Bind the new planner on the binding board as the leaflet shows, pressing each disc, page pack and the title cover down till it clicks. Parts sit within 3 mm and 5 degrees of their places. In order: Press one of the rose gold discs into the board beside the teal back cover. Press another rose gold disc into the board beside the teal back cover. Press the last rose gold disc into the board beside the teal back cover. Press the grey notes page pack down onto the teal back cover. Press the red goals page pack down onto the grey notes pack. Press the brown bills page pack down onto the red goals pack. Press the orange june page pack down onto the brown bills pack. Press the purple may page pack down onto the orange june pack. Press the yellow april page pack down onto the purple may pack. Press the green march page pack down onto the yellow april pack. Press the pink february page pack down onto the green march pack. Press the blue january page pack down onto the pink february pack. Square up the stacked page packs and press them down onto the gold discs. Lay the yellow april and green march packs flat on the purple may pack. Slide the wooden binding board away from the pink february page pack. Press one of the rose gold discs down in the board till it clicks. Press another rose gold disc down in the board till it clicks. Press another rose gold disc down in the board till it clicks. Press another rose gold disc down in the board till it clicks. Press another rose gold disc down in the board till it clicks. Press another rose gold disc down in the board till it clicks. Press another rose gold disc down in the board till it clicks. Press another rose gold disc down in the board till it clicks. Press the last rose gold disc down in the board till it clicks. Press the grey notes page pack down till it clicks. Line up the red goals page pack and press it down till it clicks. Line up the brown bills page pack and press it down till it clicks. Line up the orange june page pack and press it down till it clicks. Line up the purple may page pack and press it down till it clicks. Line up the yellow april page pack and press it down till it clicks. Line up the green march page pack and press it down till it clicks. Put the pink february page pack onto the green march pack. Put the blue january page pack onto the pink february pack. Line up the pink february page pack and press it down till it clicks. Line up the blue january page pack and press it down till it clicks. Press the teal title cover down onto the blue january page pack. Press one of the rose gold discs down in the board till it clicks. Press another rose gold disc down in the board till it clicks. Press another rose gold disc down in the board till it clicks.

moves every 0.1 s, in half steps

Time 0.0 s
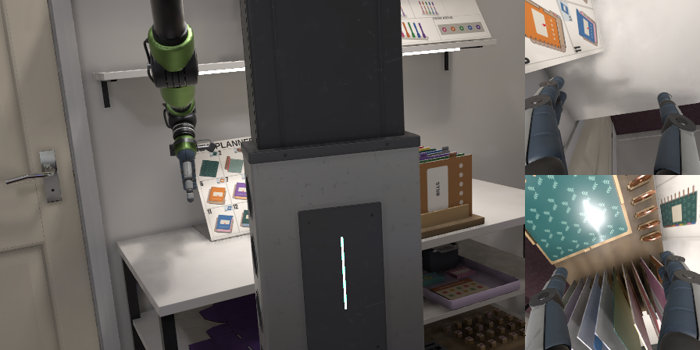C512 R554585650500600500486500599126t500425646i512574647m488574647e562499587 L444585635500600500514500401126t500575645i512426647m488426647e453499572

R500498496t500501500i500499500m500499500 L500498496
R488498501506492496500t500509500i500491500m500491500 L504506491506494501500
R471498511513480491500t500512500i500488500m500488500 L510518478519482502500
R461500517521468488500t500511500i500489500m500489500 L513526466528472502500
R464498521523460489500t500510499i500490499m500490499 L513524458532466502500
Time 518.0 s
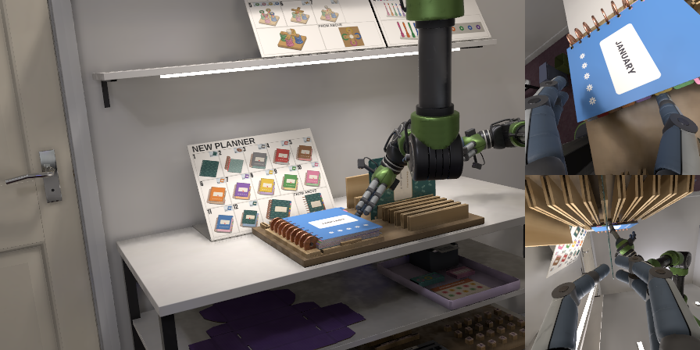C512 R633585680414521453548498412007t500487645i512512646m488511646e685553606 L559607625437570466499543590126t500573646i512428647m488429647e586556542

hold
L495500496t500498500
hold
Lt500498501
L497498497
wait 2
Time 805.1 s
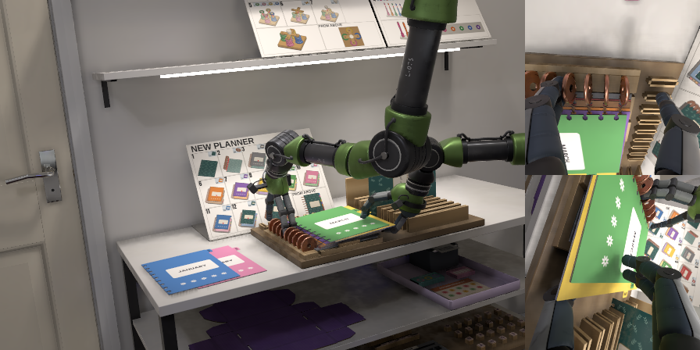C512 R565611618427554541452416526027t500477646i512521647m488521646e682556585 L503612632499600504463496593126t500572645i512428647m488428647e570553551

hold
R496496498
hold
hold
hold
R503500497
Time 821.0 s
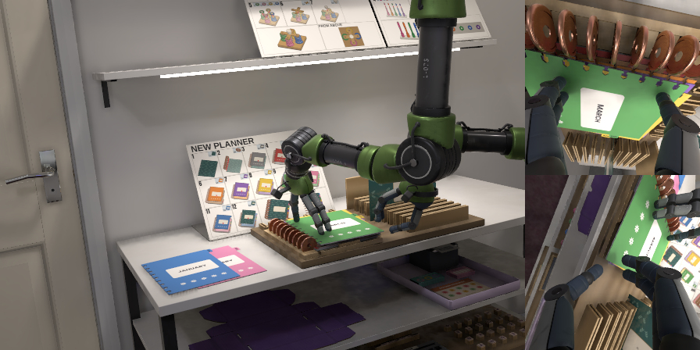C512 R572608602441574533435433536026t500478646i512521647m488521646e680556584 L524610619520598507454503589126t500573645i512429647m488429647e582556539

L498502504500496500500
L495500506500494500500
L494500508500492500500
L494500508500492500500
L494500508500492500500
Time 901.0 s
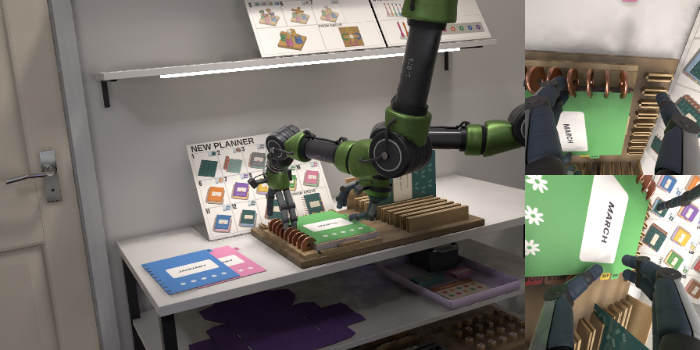C512 R551606630443567548449426543026t500478645i512521647m488521646e658552590 L504609632499600504463496593126t500573645i512429647m488429646e571553551

R503510499 L503510499501500503500
R503512499 L503510497503500503500
R503514499 L503514497
R503514499502500501500 L504514495504500502500m500501501
R502514501t500494502
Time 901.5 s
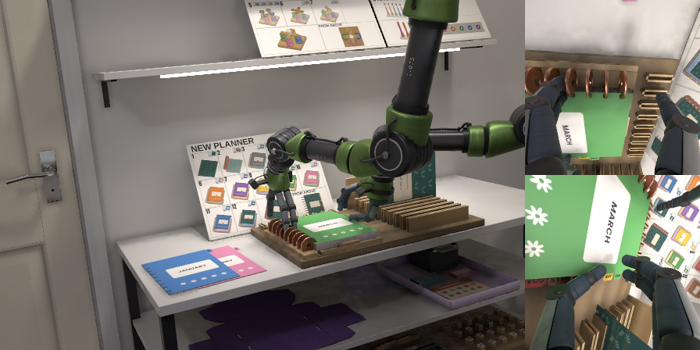C512 R552608629442566549450425542021t500483644i512521647m488521646e659552590 L504610632498600504463496593126t500573645i512429647m488427646e571553551

R500512500t500492502
Rt500490503 Lm500502502
Rt500489504
Rt500487504
Rt500486504 L504514495m500503501
Rt500485504
Rt500484504 Lm500503501
Rt500483504
Rt500482504
R500510500t500481505
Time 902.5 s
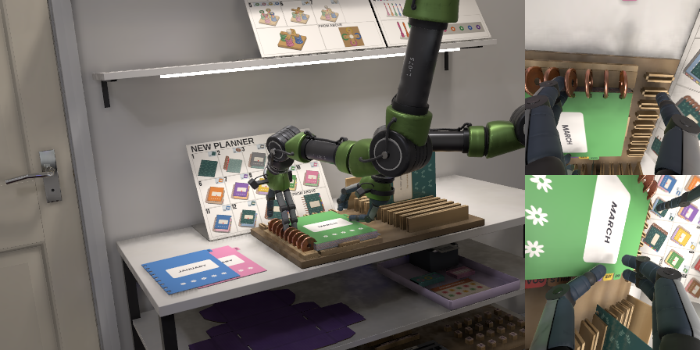C512 R552607629442565549450424542022t500482644i512521647m488521646e659552590 L504610632498600503463496593126t500573645i512429647m488428646e570553551

R500506500t500480505 L503508495504500502500m500504502
R500500500498500499500t500480504 L502504496502500501500
R500498500t500480504 L502500496
R500496500t500481503 L503496499502500501500
R503492499499500497500 L503492499
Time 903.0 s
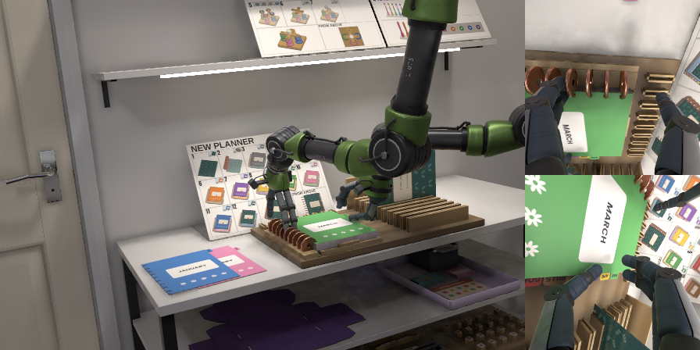C512 R551606630443566549450425543028t500476647i512521647m488521646e658552590 L504610632499600503463497593126t500573645i512429647m488429647e570553551

R505488498 L503488499502500501500
R516484499 L501486498m500502500
R522484504t500491501 L501486498m500499499
R524490524t500496500 Lm500498499
R517494545t500501499 Lm500497499
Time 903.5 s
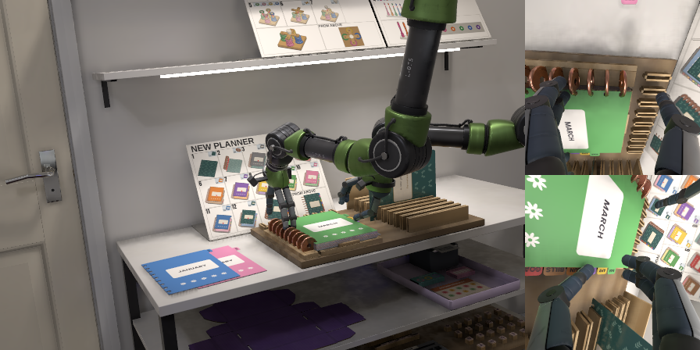C512 R553603631443567548449426543040t500464648i512521647m488521646e660553590 L504607632499600503463496593126t500573645i512429647m488430647e571554551

R512498565t500508498
R509504572t500512498
R506518564t500511498
R502532549
R495538531
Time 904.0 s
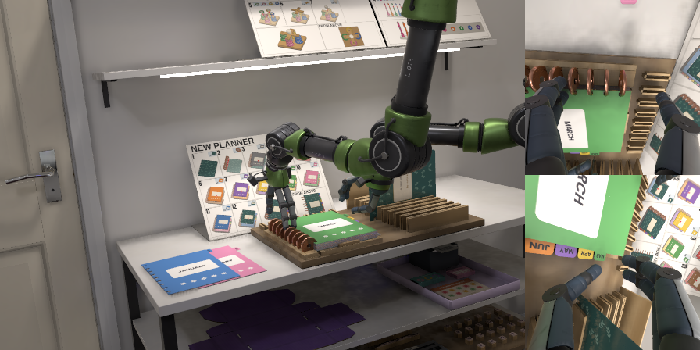C512 R555606644443567548449426543028t500476646i512521647m488521646e658552594 L504607632499600503463496593126t500573645i512429647m488429647e571553551

R490534517
R486522507
R486512502
R487504499
R491500496
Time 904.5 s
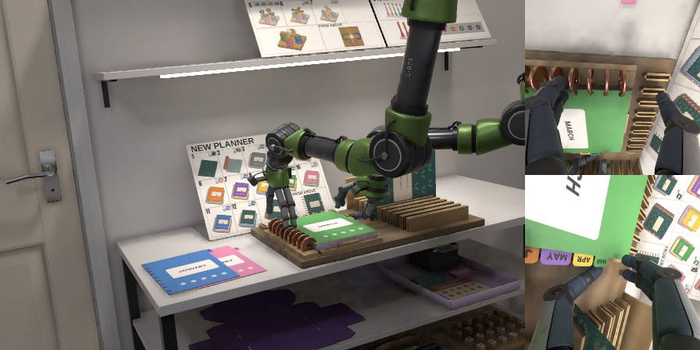C512 R552610647443567548449425543027t500477645i512521647m488521646e654550596 L504607632499600503463496593126t500573645i512429647m488429647e571553551

R495498496
R495496496
R497494497
R499492497
R501490498
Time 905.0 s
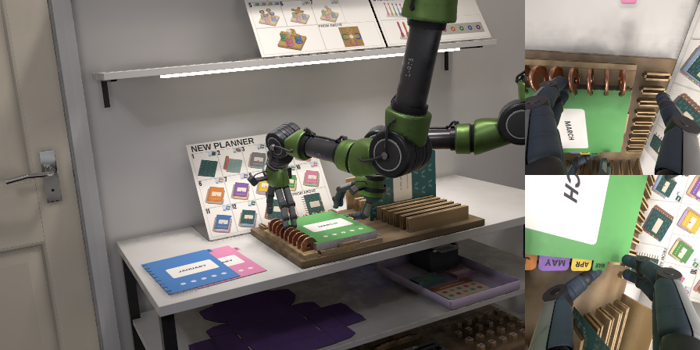C512 R551610646443567548449426543028t500476646i512521647m488521646e653550596 L504607632499600503463496593126t500573645i512429647m488429647e571553551

R501490498t500502500
Rt500503500
hold
Rt500504499
Rt500505499
Rt500505498
Rt500505498
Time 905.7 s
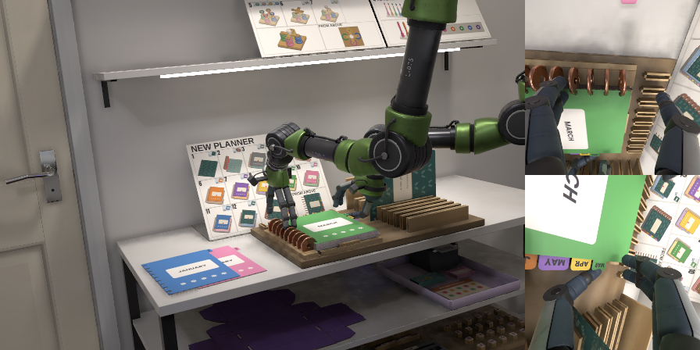C512 R551609646443567548449426543028t500476646i512521647m488521646e654550596 L504607632499600503463496593126t500573645i512429647m488429647e571553551

Rt500505498
Rt500505499
R501500498 L501494498
R501504498 L501488498
R503506499 L501478498
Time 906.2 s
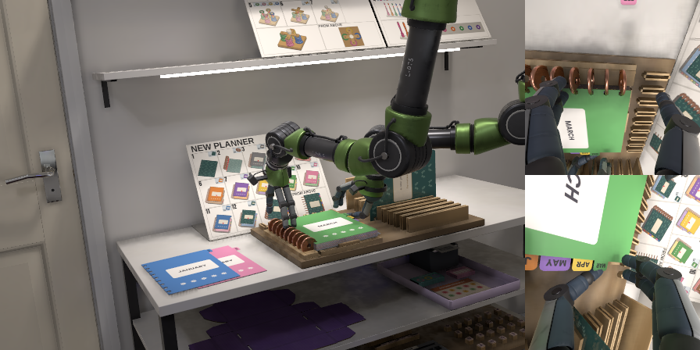C512 R551610646443567548449426543026t500478645i512521647m488521646e654550596 L504606632499600503463496593126t500573645i512429647m488429647e571553551

R504506500 L503466499
R509502500 L503448499
R514500502 L503436499
R521496498 L503448499
R526492492t500502499
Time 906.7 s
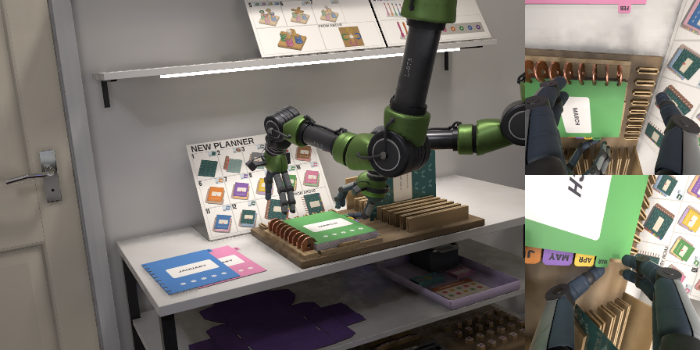C512 R553610646443567548449425543023t500481645i512521647m488521646e655550596 L504596632499600504463496593126t500573645i512429647m488429647e570553551

R533480476501504503500
R542470457504508506500t500497500
R551460433510512511500t500497501
R554458411517514516500t500497501
R555464395523516522500
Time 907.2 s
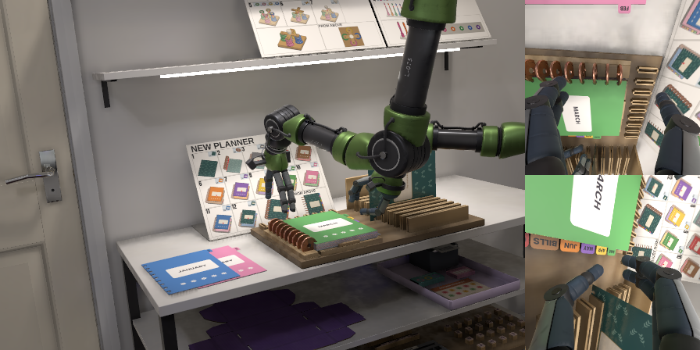C512 R562603634443560556457420541026t500478645i512521647m488521646e668554589 L504596632499600503463496593126t500573645i512429647m488429647e570553551

R554476386526516525500
R554484384527514528500
R551490385529512529500
R542500398529510529500
R532514411531508528500
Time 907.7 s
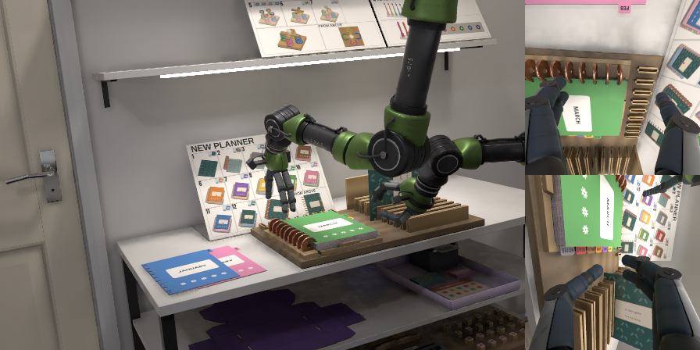C512 R572600611440534572478406526026t500478645i512521647m488521646e686556584 L504596632499600503463496593126t500573645i512429647m488429647e570553551

R524526425531508528500
R520534432534508527500
R517536435534508527500
R515536439534506527500
R512528446529504524500
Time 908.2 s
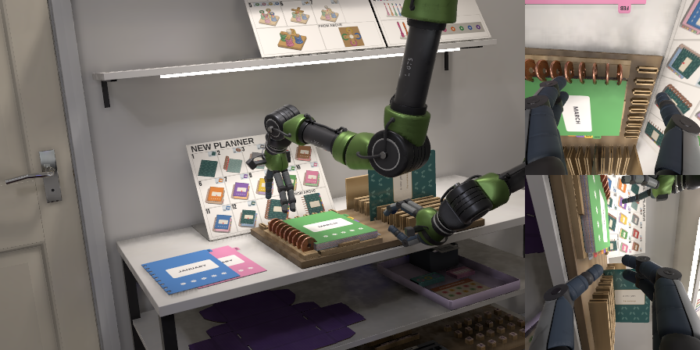C512 R575607597440503580497400502026t500478645i512521647m488521646e683556584 L504596632499600503463496593126t500573645i512429647m488429647e570553551

R513524458522504519500
R508514473512502512500
R506506487
hold
R502498501500500500500
